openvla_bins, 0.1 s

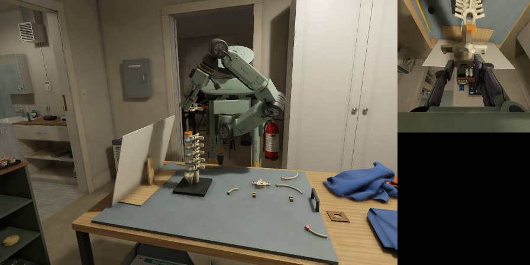R -46 -119 945, -48 81 34, -26 24 -94, 41. Base. Camera 1355, -4 -97 -24

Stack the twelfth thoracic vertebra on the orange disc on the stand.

127 133 125 129 130 127 66 128 128 128
